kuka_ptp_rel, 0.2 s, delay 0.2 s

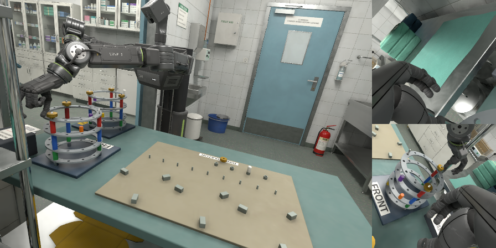R joints 95 19 -79 86 83 -68 17, 559 54 259, 0 0 -100, 62 78 0, 30, tips 13 18 105, 20 61 105, 5 61 105, -8 34 55, -18 33 50. L joints 97 30 -104 47 81 -45 30, 763 287 187, 13 1 -99, -99 -8 -13, 32, tips 6 -21 103, 20 -65 105, 5 -66 105, -8 -34 56, -18 -32 50. Torso joints 737. Base. Camera 926 946 400, -74 -58 -33, -65 75 13

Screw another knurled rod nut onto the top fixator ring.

R: PTP_REL {A1 -0.05, A2 -0.04, A3 -0.03, A4 -0.06, A5 -0.03, A6 0.04, A7 -0.03}
R: GRIP(29.7)
L: PTP_REL {A1 0.96, A2 1.99, A3 -1.02, A4 1.44, A5 2.77, A6 -1.21, A7 -2.10}
L: GRIP(40.5)
L: SET_thumb({thumb_x 1.4, thumb_y 3.5, thumb_z 0.2})
